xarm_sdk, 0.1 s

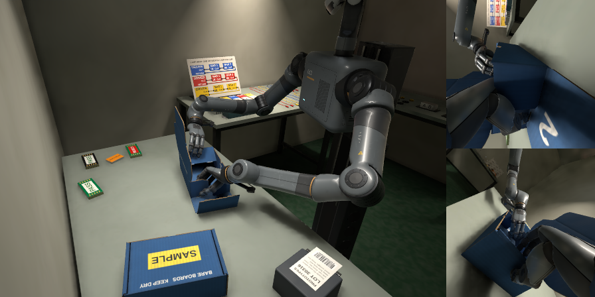R 572 -133 70, 25 43 -87, -10 90 42, 38, tips 16 21 123, 26 76 124, 6 74 124, -15 73 121. L 570 75 22, 69 -1 -72, -9 99 -9, 0, tips 16 -34 122, 24 -47 123, 6 -47 124, -13 -47 121. Base. Camera 665 915 644, -18 -87 -46, -98 19 3
right.set_servo_cartesian([571.7, -133.3, 69.8, 154.4, 15.7, 178.9])
right.set_gripper_position(337)
right.move_thumb(16.4, 20.8, 122.8)
right.move_index(26.2, 76.2, 124.1)
right.move_middle(5.6, 74.5, 124.0)
right.move_ring(-14.9, 72.5, 121.3)
left.set_servo_cartesian([569.9, 75.3, 21.6, -172.8, 43.4, -170.1])
left.set_gripper_position(0)
left.move_thumb(16.3, -34.2, 121.7)
left.move_index(23.5, -47.5, 122.8)
left.move_middle(5.6, -46.9, 124.2)
left.move_ring(-12.5, -46.8, 120.8)
base.move(0.0, 0.0, 0.0)

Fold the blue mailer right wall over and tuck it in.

right.set_servo_cartesian([574.7, -134.2, 61.6, 157.6, 19.2, 178.3])
right.set_gripper_position(280)
right.move_thumb(16.8, 25.4, 122.8)
right.move_index(26.2, 73.4, 124.2)
right.move_middle(5.6, 74.3, 124.0)
right.move_ring(-14.9, 70.6, 121.3)
left.set_servo_cartesian([569.8, 74.7, 18.6, -172.6, 43.4, -170.2])
left.move_thumb(21.5, -68.0, 104.8)
left.move_index(21.5, -25.5, 108.9)
left.move_middle(5.6, -38.1, 119.0)
left.move_ring(-12.6, -43.0, 118.7)
